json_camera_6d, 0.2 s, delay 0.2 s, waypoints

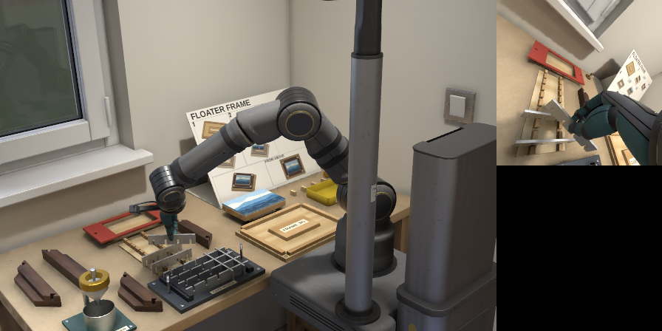R -186 167 1418, 3 91 41, -6 -41 91, 0, tips 13 34 105, 18 46 105, 4 46 105. Base. Camera 749, -4 -93 -36
{"arm": {"position": [-0.186, 0.167, 1.418], "rotation": [-0.998, 0.051, -0.046, -0.062, -0.408, 0.911], "gripper": 0.000, "thumb": [0.013, 0.034, 0.105], "index": [0.018, 0.046, 0.105], "middle": [0.004, 0.046, 0.105]}, "base": [0.000, 0.000, 0.000]}

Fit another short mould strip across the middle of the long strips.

{"arm": {"position": [-0.126, 0.183, 1.371], "rotation": [-0.854, -0.161, 0.494, 0.516, -0.382, 0.767], "gripper": 0.000, "thumb": [0.014, 0.046, 0.101], "index": [0.017, 0.039, 0.102], "middle": [0.004, 0.041, 0.103]}, "base": [0.001, 0.000, -0.001]}
